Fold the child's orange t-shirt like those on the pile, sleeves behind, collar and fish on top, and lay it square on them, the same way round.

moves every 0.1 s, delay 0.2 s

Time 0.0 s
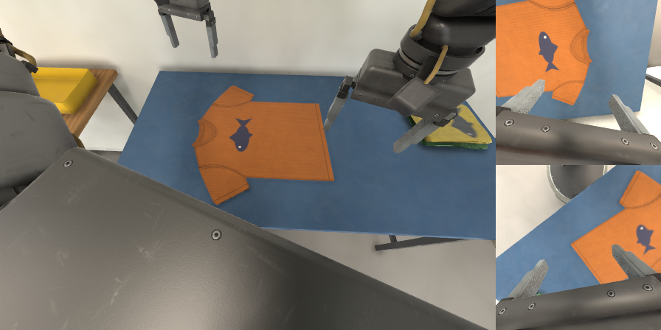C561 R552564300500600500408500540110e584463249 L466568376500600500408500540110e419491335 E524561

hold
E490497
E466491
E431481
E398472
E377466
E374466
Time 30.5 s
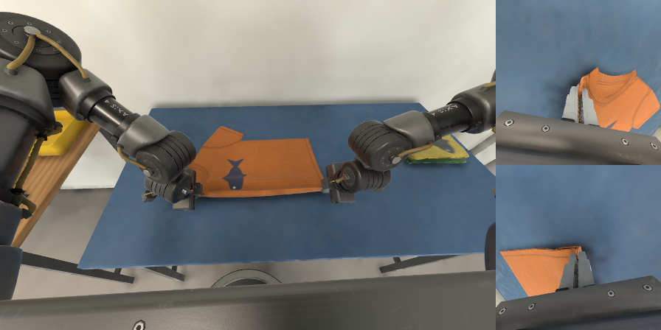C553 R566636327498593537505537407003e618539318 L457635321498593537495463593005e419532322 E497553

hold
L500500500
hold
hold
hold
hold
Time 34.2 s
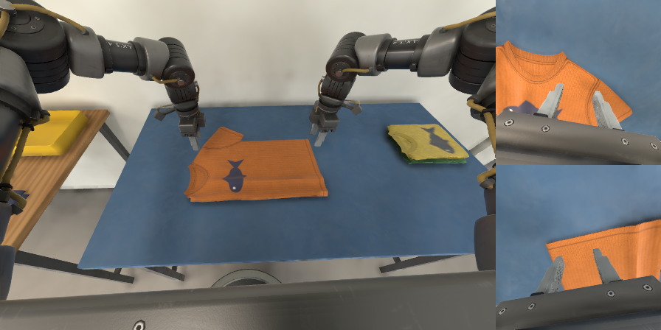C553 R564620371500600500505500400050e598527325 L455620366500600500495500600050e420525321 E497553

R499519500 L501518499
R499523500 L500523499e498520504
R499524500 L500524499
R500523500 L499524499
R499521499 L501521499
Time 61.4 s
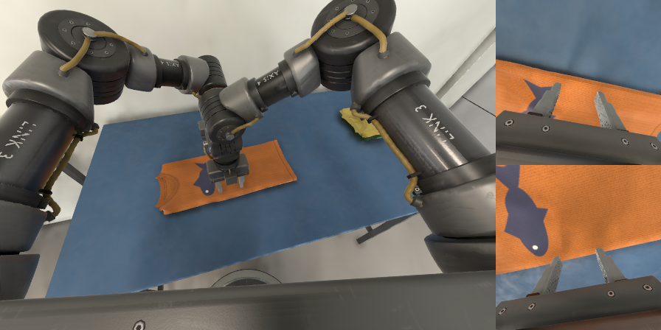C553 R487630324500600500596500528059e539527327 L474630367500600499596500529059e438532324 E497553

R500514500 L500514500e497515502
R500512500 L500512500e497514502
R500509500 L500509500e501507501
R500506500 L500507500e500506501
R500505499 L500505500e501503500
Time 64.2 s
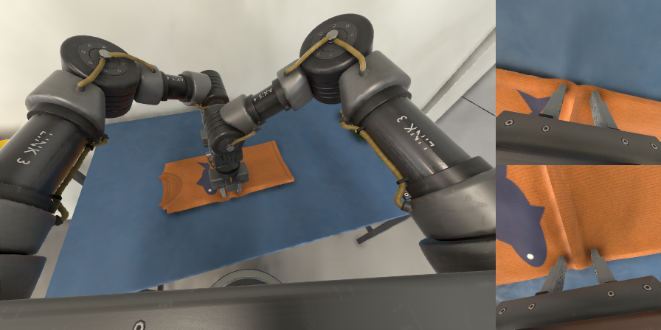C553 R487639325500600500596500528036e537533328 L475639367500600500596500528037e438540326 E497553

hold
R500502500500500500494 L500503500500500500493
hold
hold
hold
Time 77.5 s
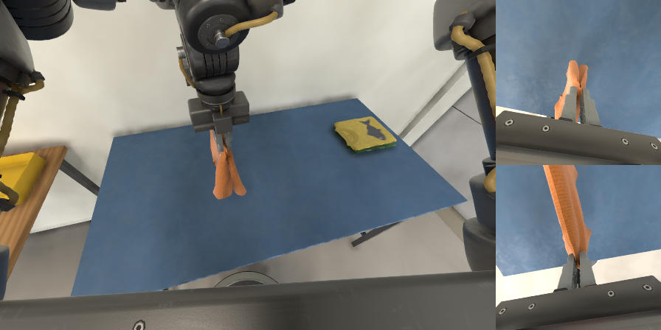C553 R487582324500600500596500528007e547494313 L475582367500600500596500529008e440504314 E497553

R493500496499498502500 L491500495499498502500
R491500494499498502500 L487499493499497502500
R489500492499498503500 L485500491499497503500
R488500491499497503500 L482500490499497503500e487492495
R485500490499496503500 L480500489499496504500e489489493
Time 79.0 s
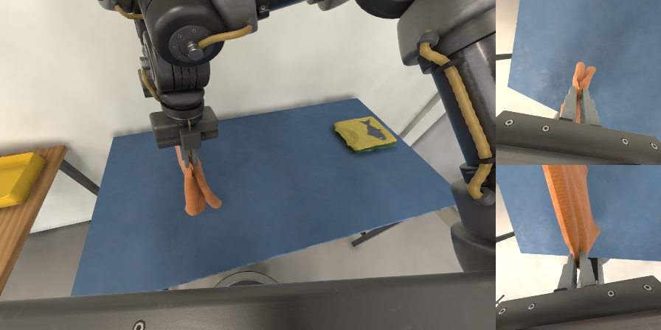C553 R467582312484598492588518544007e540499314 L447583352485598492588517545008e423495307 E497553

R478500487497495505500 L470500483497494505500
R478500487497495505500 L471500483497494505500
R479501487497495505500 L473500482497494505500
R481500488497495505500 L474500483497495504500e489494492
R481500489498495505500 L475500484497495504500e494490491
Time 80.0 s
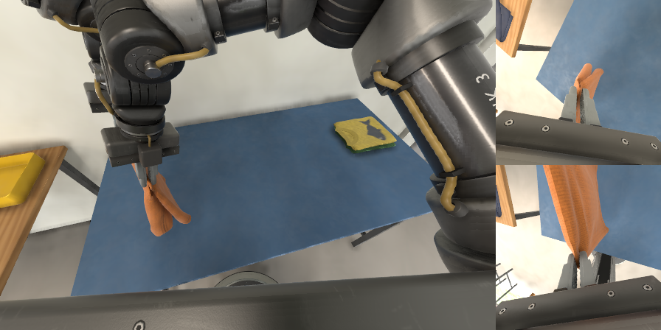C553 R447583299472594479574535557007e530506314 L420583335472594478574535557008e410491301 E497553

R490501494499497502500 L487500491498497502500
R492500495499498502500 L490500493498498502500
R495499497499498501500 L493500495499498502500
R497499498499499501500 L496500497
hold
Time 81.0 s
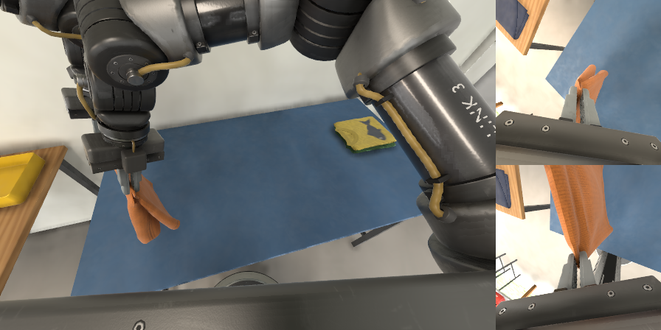C553 R440583295469591474569541560007e525509314 L411583329469591473569541560008e406491299 E497553

hold
B500500496
B500500489
B500500479
R502500501 B500500470
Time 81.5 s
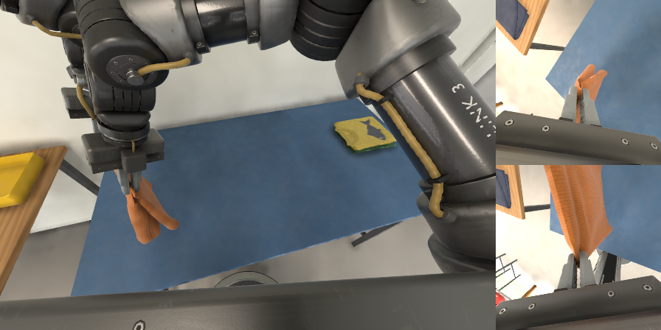C553 R440583296469591474569541560007e525509314 L411583329469591473569541560008e406491299 E497553

B500500462
L503499501 B500500455
B500500447
B500500441
L501500500 B500500435
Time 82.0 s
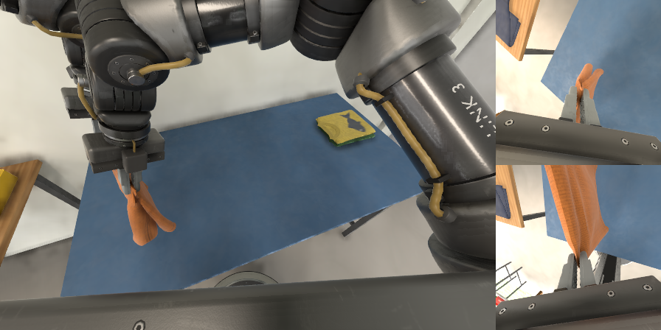C553 R440583296469591474569541560007e526509314 L411583329469591473569540560008e406491299 E497553

R502499500 B500500429
B500500423
B500500420
L501499500500501500500 B500500416
B500500413
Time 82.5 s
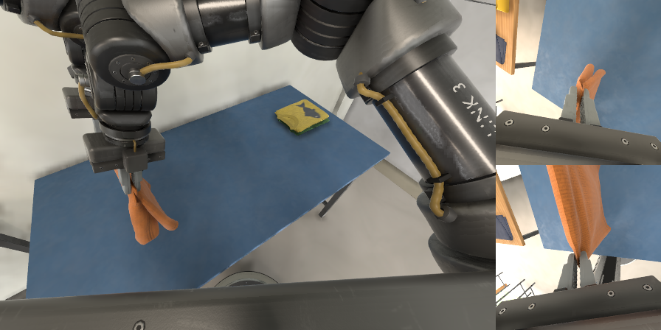C553 R440583296469591474569541560007e526509314 L411583330469591473569541560008e406491299 E497553

B500500411
B500500412
B500500411
B500500412
B500500415
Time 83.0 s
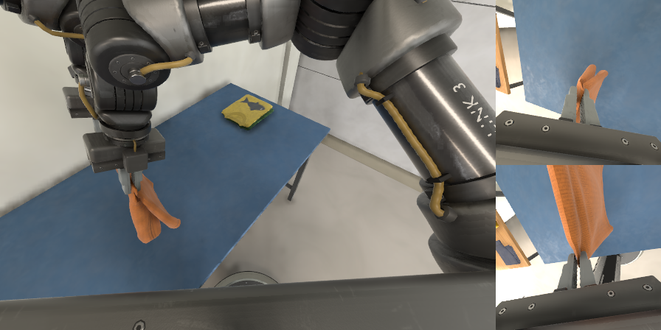C553 R440583296469591474569541560007e526509314 L411583330469591474569541560008e406491299 E497553

B500500418
B500500421
B500500424
B500500431
L500500499 B500500436
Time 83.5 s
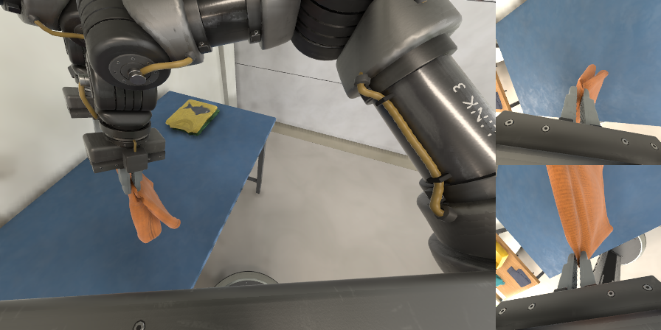C553 R440583296469591474569541560007e526509314 L411583330469591474569541560008e406491299 E497553

B500500443
R499500499 B500500450
B500500458
L499500499 B500500466
B500500475
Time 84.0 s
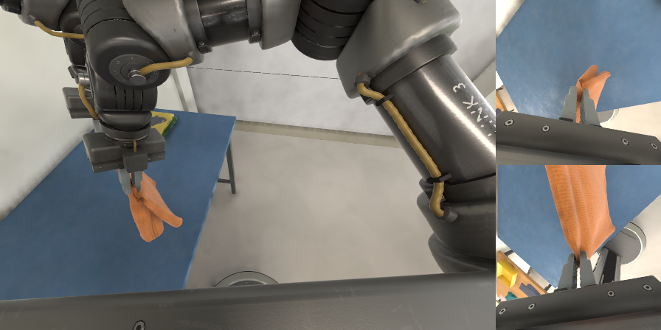C553 R440583296469591474569541560006e526509314 L411583330469591474569541560008e406491299 E497553

B500500483
R499500499 L498499499 B500500492
B503500497
L499500499 B511500500
B522500501
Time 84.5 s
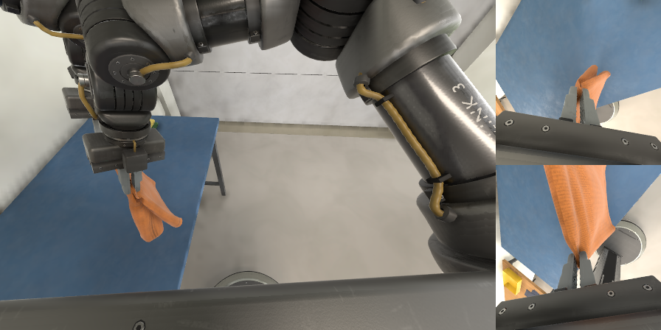C553 R440583296469591474569541560006e525509314 L411583329469591474569541560008e406491299 E497553

L501501503499500500500 B534500501
B544500501
B552500500
R500500502 B559500500
B566500500
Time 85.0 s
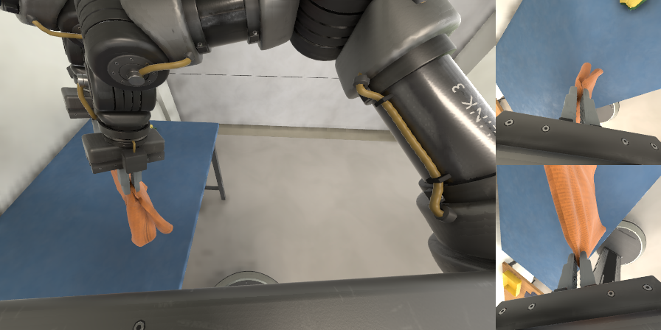C553 R440583296469591474569540560006e525509315 L411583330469591474569541560008e406491300 E497553

B568500501
B572500501
B573500501
B571500500
B569500500
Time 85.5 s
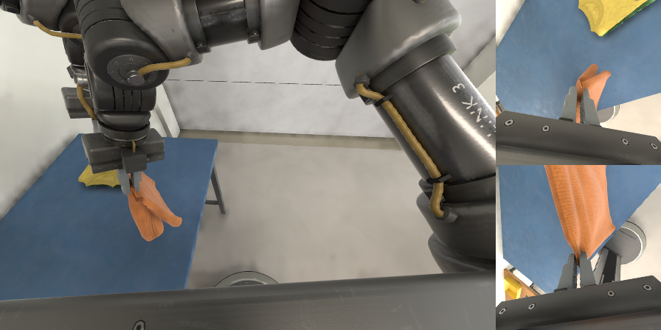C553 R440583296469591474569541560006e525509314 L411583329469591473569541560008e406491299 E497553

B563500500
B557500500
B550500500
B541500501
B531500501
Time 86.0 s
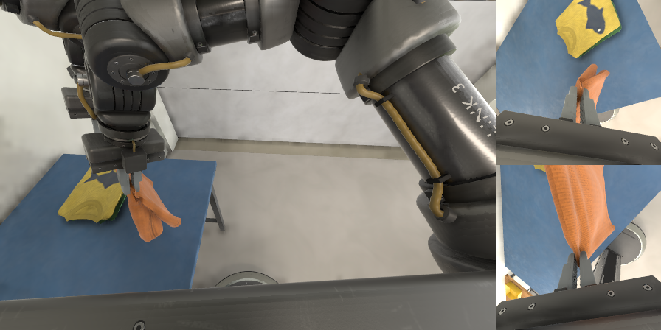C553 R440583295469591473569541560006e525509313 L411583329469591473569541559008e406491298 E497553

B520500500
B509500500
B505500505
B506500514
B512500527
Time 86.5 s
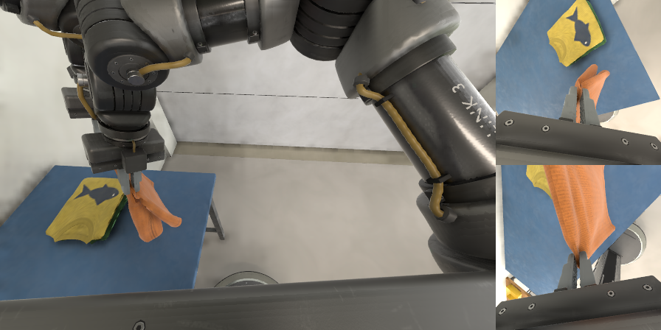C553 R440583295469591473569541560006e526509313 L411584329469591473569541559008e406491298 E497553

R498501502 L498502502 B519501539
B525501550
L497502501 B529502559
B532502566
L499499498500499500500 B536502573
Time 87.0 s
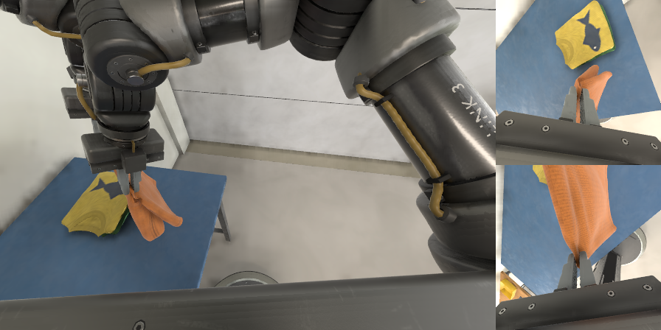C553 R440583295469591474569541560006e525509314 L410583329469591473569541560008e405491299 E497553

B538503577
R500500500500499500500 B541503583
B541503583
L499500499 B541503583
B539503582
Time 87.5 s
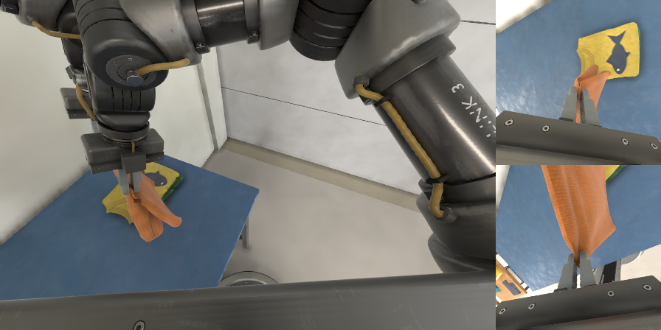C553 R440583295469591474569541560006e525509314 L410583329469591473569541560008e405491299 E497553

B538503578
B536503573
B532502564
B528502556
L501499500 B523502546
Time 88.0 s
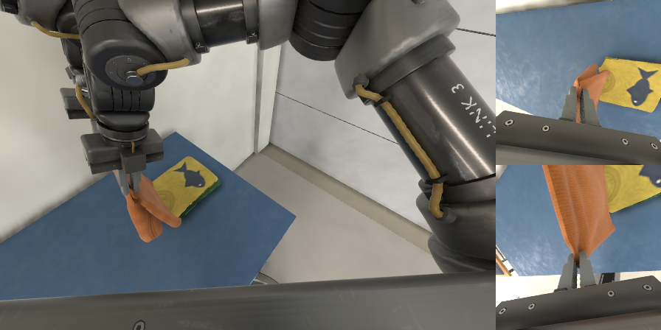C553 R440583295469591473569541560006e525509314 L410583329470591473569541560008e405491299 E497553

B518501536
B513501525
R502499499 L502499499 B506501513
R503499500500501500500 L503499500
R502499500
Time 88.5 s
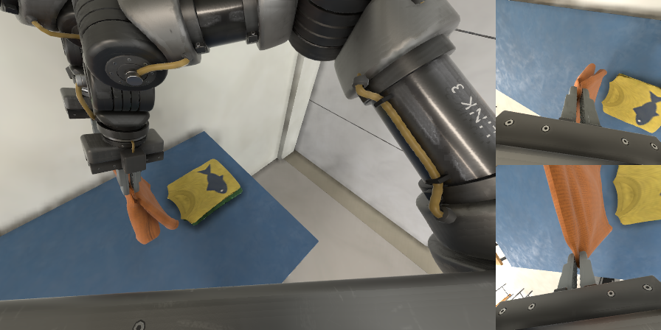C553 R440583295469591473569541560006e525509313 L410583329470591473569541560008e406491299 E497553

hold
hold
hold
hold
hold
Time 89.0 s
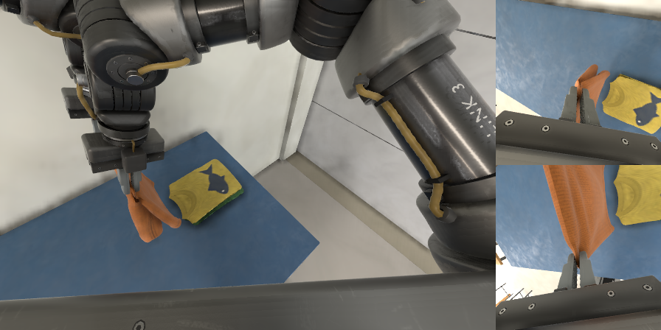C553 R440583296469591474569541560006e525509314 L411583329469591473569541560008e406491299 E497553

hold
B500500500
hold
hold
hold
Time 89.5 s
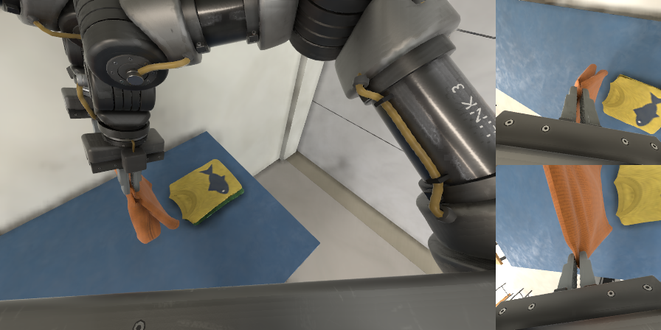C553 R440583296469591474569541560006e525509314 L411583329469591473569541560008e406491299 E497553

hold
R501503499 L501503499
R502507498 L502506499501501500500
R502510498 L503510499
R503511499 L503511500
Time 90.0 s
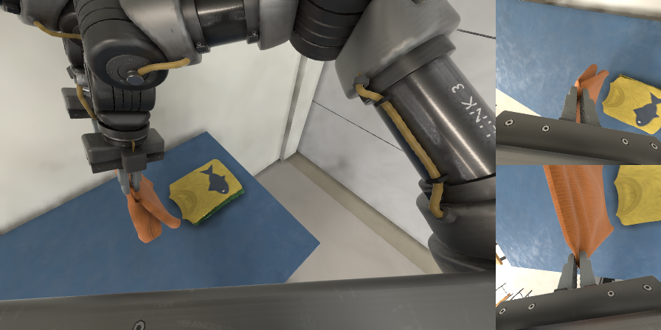C553 R440583296469591474569541560006e525509314 L411584329469591473569541560008e406491299 E497553

R504513499 L504512500
R506513500 L505512500
R506514501 L506514501
R507514502 L507514503
R509514504 L509514505
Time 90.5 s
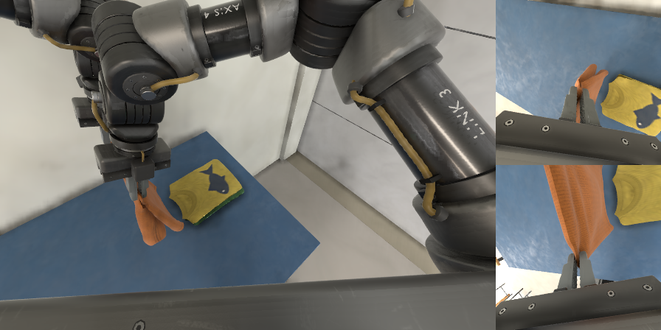C553 R442589295469591474569540560006e526513316 L412589329469591474569540560008e405494301 E497553

R511512507 L511512506
R514510509 L514510509
R515508511501500499500 L515508511501500499500
R516507512 L516507512
R516507512501500499500 L515507511501500499500
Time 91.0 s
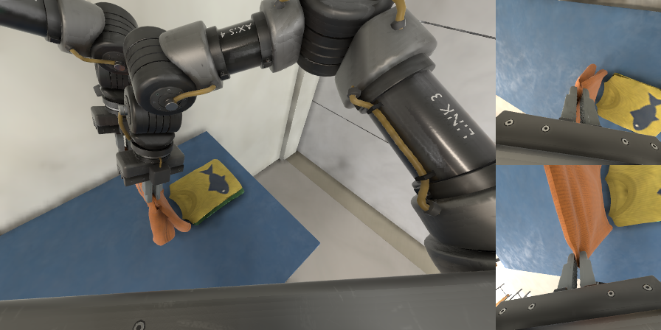C553 R446596298469591473569541560006e530517319 L417596332469591474569540560008e408499306 E497553

R515508512501499499500 L515508512501500499500
R515508512 L515509512
R515509511501500499500 L516509512501500499500
R515509511501500499500 L515509511
R514510511 L514510511501500499500
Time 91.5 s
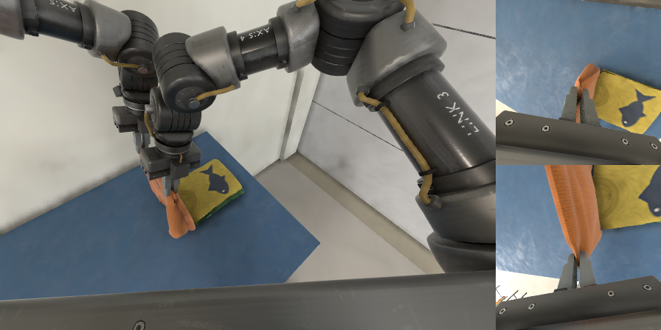C553 R454600304471592475570538560006e535518322 L425600338471592475570538560008e415503311 E497553

R514511511501500499500 L513511510501500499500
R513511510501500498500 L512511510502500499500
R512511509 L512511509502500499500
R511511508501500499500 L511511509
R511511508501500499500 L511511508501500498500
